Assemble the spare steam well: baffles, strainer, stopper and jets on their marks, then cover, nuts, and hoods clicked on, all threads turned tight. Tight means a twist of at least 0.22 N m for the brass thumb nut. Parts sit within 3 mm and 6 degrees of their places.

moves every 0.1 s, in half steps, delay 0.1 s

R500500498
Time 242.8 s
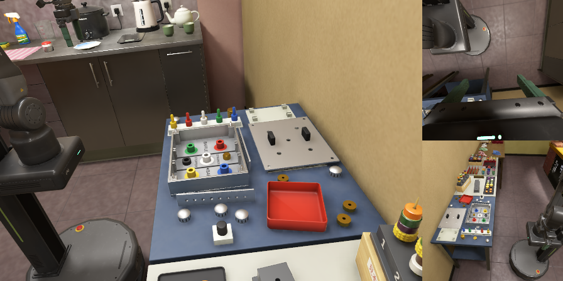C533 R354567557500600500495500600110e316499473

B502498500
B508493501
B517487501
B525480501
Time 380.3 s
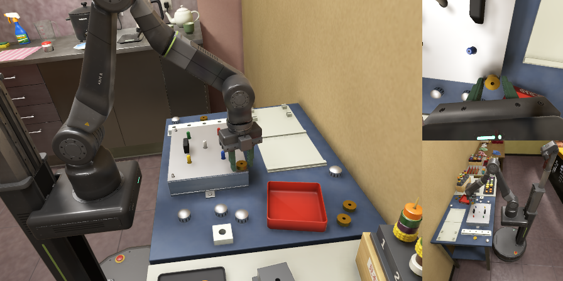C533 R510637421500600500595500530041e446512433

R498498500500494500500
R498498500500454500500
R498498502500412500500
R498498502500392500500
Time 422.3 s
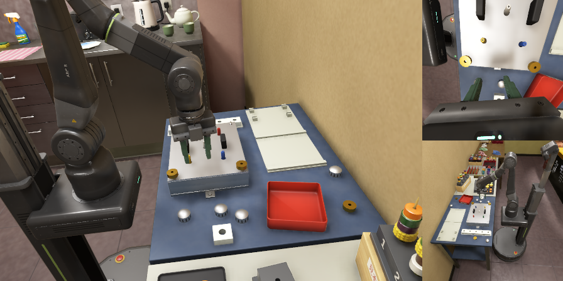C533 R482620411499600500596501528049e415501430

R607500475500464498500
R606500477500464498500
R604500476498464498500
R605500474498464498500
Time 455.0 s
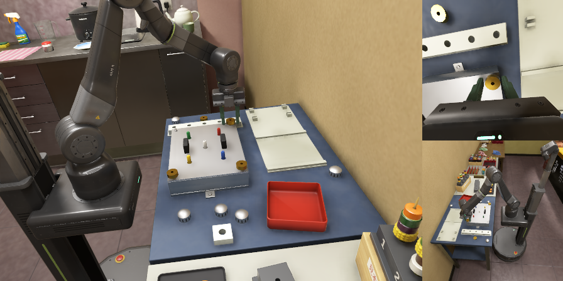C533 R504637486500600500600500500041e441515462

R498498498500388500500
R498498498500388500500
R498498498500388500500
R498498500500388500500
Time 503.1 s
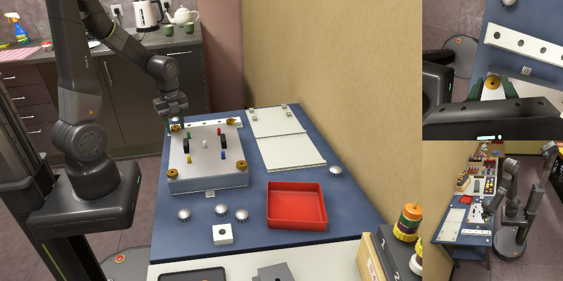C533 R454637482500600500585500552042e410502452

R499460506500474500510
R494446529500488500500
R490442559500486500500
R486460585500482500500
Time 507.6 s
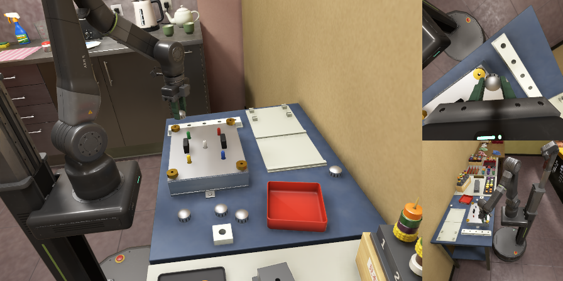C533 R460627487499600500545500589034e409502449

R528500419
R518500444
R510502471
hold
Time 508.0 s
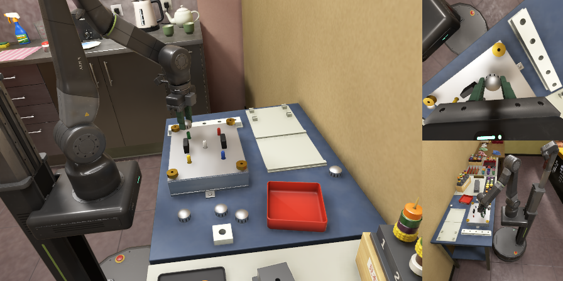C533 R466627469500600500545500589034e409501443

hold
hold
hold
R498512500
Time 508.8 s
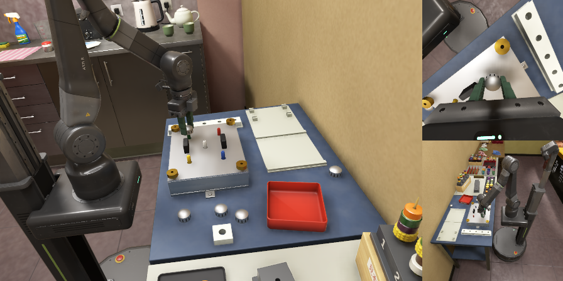C533 R467632468500600500545501589034e412502445

R498526498
R498526500
R500532500
R500534500
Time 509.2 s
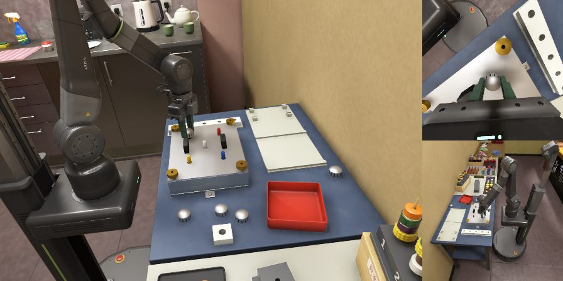C533 R467634468500600500545500589035e415502448

hold
hold
hold
R500522500
R500512500
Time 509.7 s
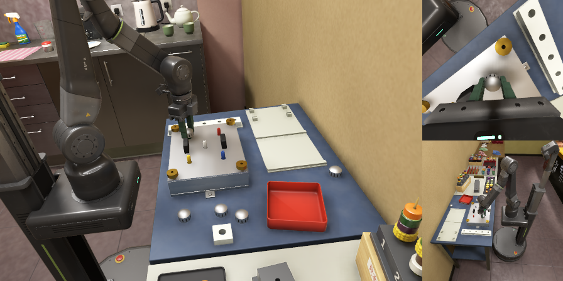C533 R467635468501600500545500589034e415502448

R500502500
R500494500
R500492500
R498494498
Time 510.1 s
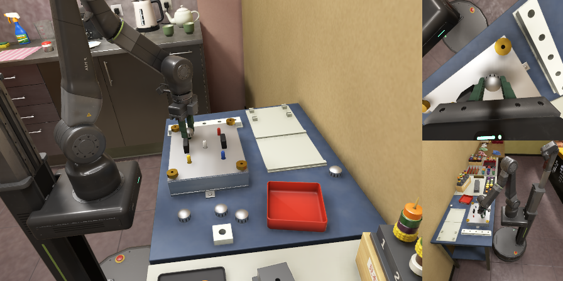C533 R467634469500600500545500589034e415502447

hold
hold
R500500500
R500504500500500500515
hold
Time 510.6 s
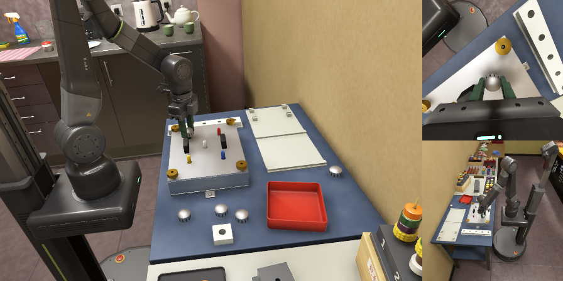C533 R467634468500600500545500589034e414502447

hold
hold
hold
hold
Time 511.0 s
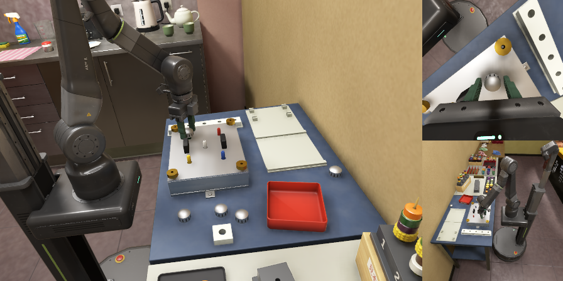C533 R467635468500600500545500589049e415502448

R498498498
R498482498
R499462496
R501438482
R499424464500500500503
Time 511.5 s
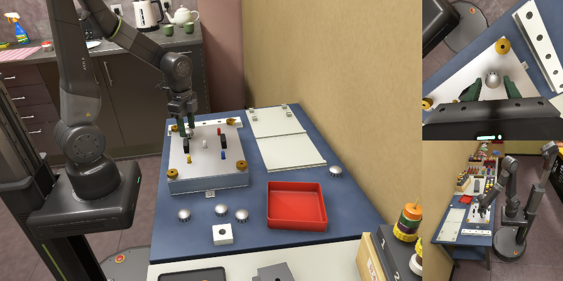C533 R467631468500600500545500589049e412501445

R499432435
R500452413
R500476399
R501490395
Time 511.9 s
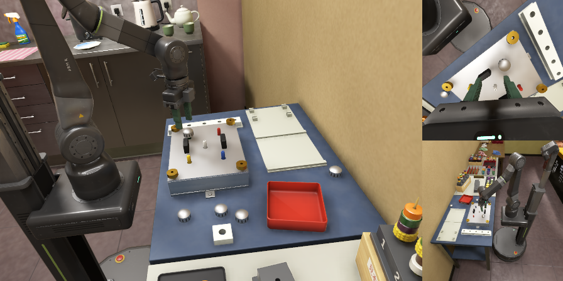C533 R467617456500600500545500589051e399499434

R501498393
R501502393
R499502393
R499502393
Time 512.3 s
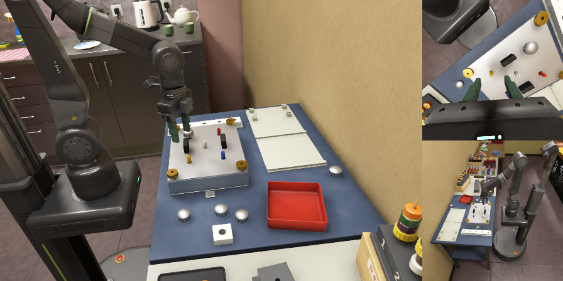C533 R467615436500600501545500589052e395499431

R501502393
R501506393
R501516395
R502530399
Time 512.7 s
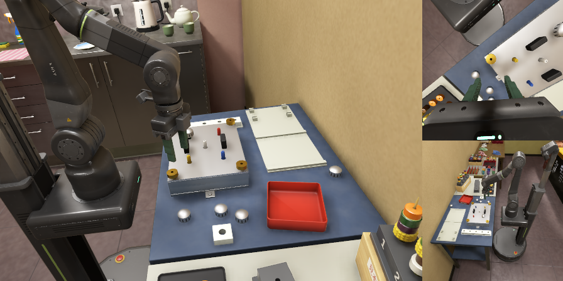C533 R467616410500600501545499589052e398499430

R502556417
R501580439
R501594466
R500596488
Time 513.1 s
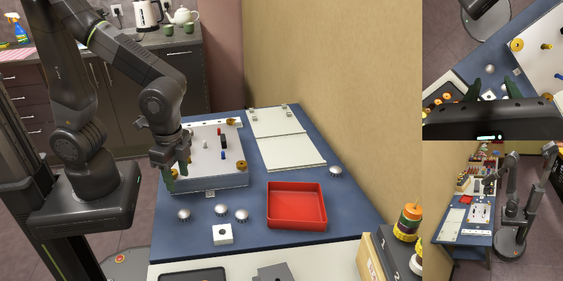C533 R467626393500600500545500589052e413501425

R500578500
R498554502
R498526502
R498510502
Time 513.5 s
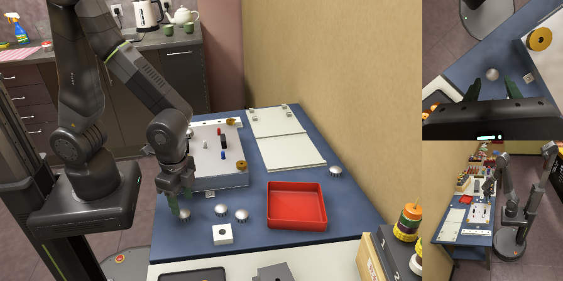C533 R467643391500600500545500589052e429505420

hold
hold
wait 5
R498516500
R498534500
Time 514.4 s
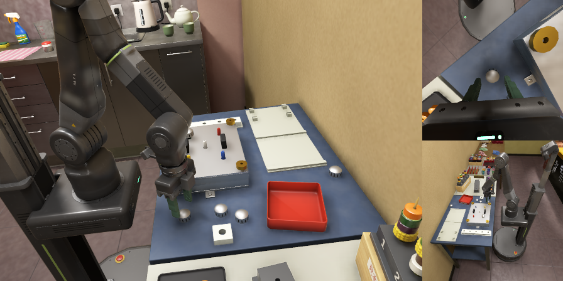C533 R467644391500600500545500589052e430506419

R498540500
R498532500500500500460
R498520500500500500460
R498508500500500500460
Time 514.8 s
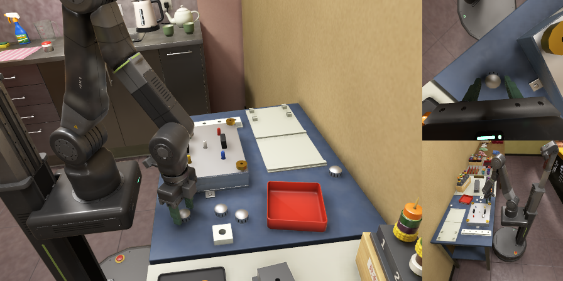C533 R467652391500600500545500589052e438509417

hold
R498500502500500500460
R500500502500500500490
R500498502500500500490
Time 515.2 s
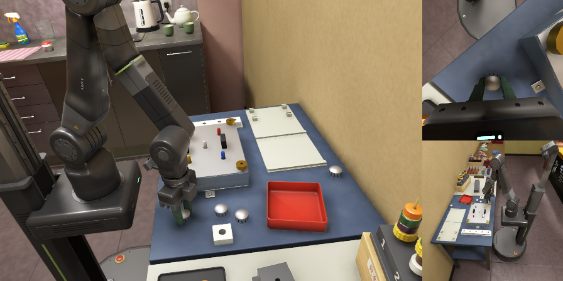C533 R467653391500600500545500589034e439510416

R498498502500500500490
hold
R498500500
R500500500
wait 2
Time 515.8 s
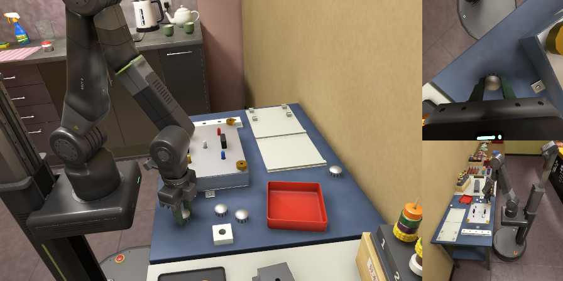C533 R467653391500600500545500589034e439510416

hold
R498482502
R498462502
R500434502
R499416506
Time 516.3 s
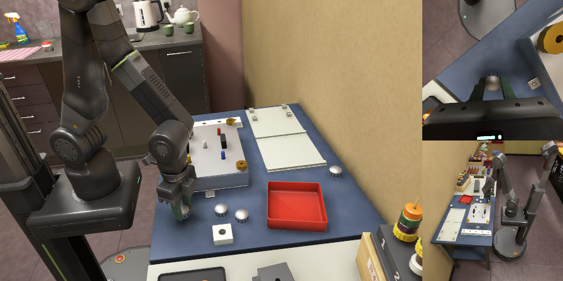C533 R467648391499600500545500589034e435508418

R501408522
R502416545
R504442571
R505470592
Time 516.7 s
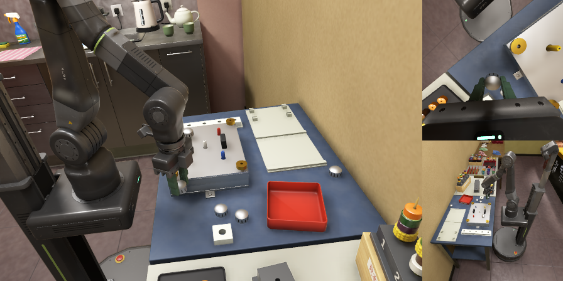C533 R467629397500600499545501589034e416501425

R506488600
R506496602
R506502600
R507502594
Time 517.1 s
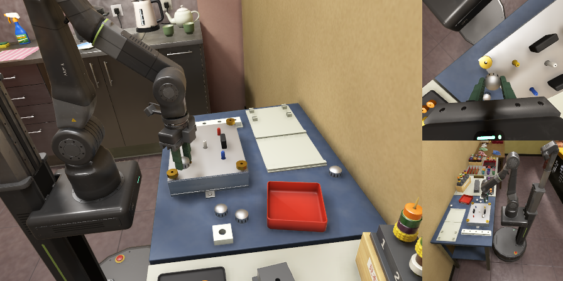C533 R469627419499600499545501589034e408500431

R506500574
R503500549
R503502525502500498500
R501504508
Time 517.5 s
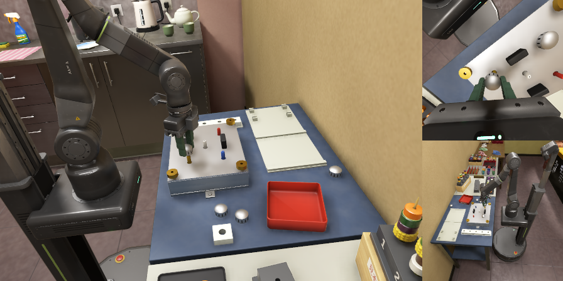C533 R470627432500600499545501589034e408500434

hold
hold
hold
R500510500
R500522500
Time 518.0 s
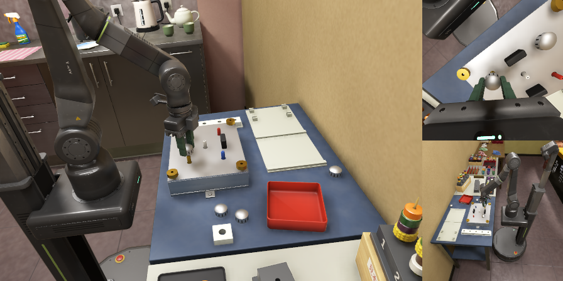C533 R470627433500600500545500589034e408500434

R498528500
R498526500
R500526500
R500526500
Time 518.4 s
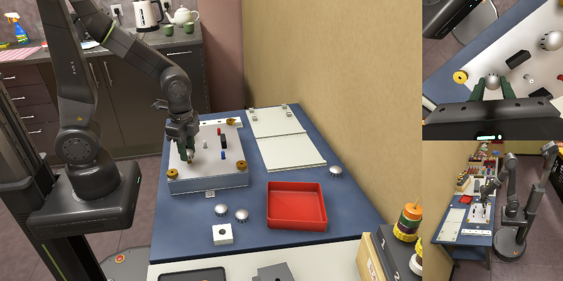C533 R470633433500600500545500589034e413501435

R498526500
R498532500
R498534500
R498534500
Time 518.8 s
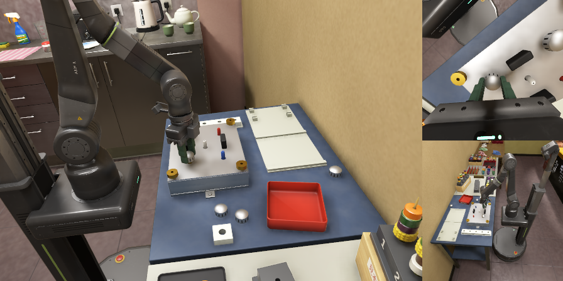C533 R470634433501600500545500589035e416501436

hold
hold
R498520500
R498512500
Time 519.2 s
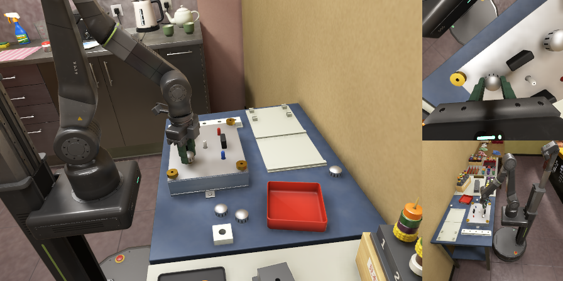C533 R470635433501600500545500589034e416501436

R498502500
R498494500
R498492500
hold
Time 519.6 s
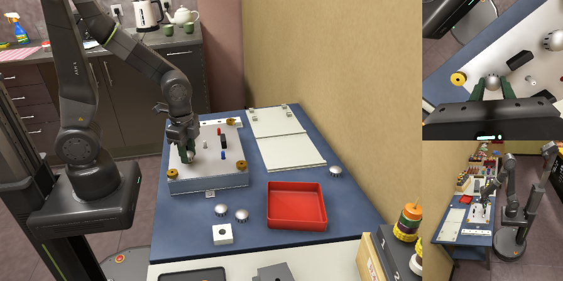C533 R470634433500600500545500589034e415501436

hold
R500500500
R500502500500500500515
R500504500
hold
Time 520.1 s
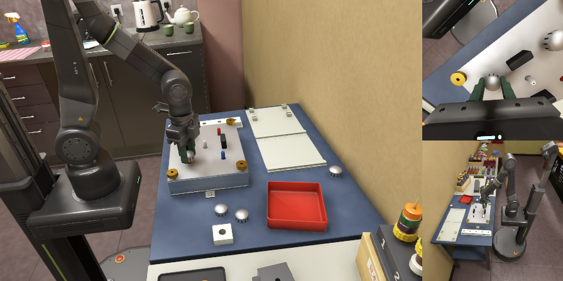C533 R470634433500600500545500589034e415501436

R498500500
hold
hold
R500496500
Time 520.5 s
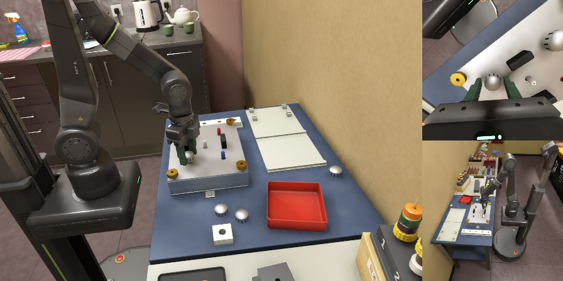C533 R470635433500600500545500589049e415501436

R500482500
R501462496
R508436483
R519422466500500500503
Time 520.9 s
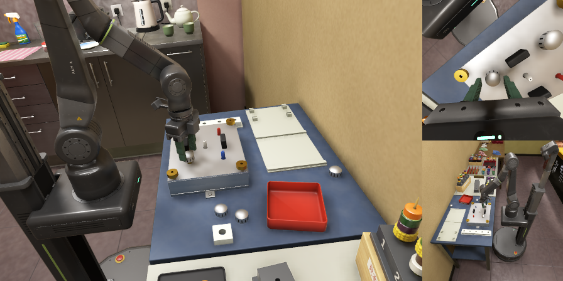C533 R470629432500600500545500589049e411500435

R532432444
R543456423
R551478410
R556494407
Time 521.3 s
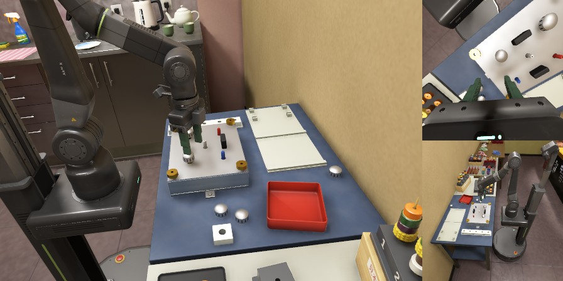C533 R478616419500600500545499589052e406499431

R556510407
R551528410
R543552425
R532576444
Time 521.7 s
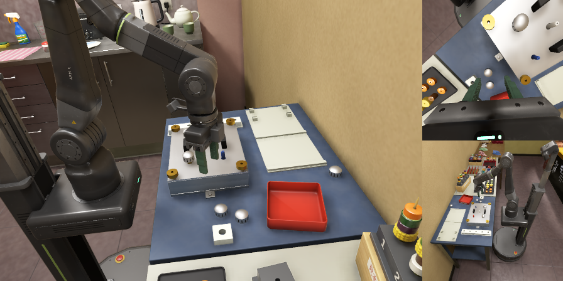C533 R489619400500600501545499589052e420502427

R517594468
R506598489
R498580500
R498554502
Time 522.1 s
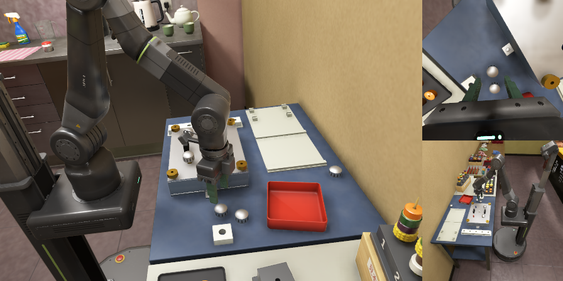C533 R493639394500600500545500589052e438509421

R498526502
R498510502
R498502502
R498502502
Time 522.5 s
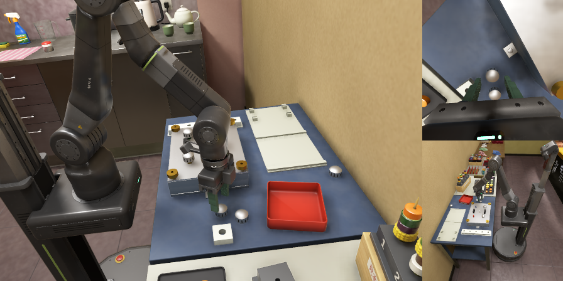C533 R493644394500600500545500589052e443512420

hold
hold
hold
R498516500
R496534499
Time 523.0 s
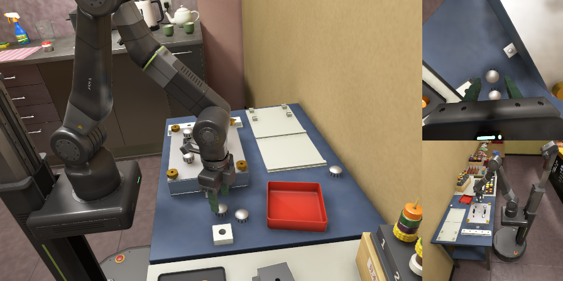C533 R493645394500600500545500589052e444512420

R498540500
R498532500500500500460
R498518502500500500460
R498506502500500500460
